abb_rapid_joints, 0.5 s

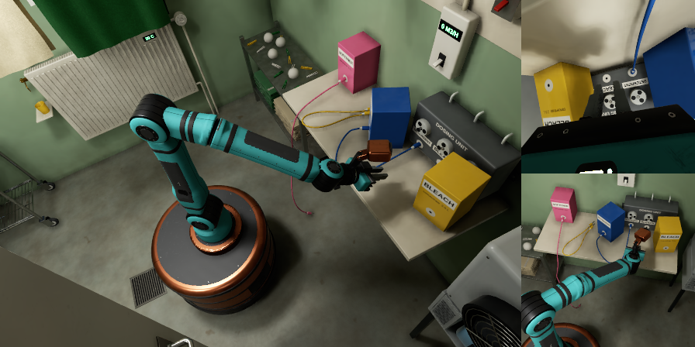R joints 22 0 119 82 27 -97, 759 -174 897, 86 14 -49, -15 99 1, 20. Base. Camera 434 -787 1888, -6 59 -80, 97 -15 -19
MoveAbsJ [22.0,-0.4,119.3,81.6,27.1,-96.5], vmax, fine, tool0;
g_MoveTo 19.6;
Set_base [0.0,0.0,0.0];

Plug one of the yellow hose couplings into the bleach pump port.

MoveAbsJ [9.1,-6.0,119.9,27.6,19.5,-33.8], vmax, fine, tool0;
g_MoveTo 24.6;
Set_base [0.0,-0.2,0.0];
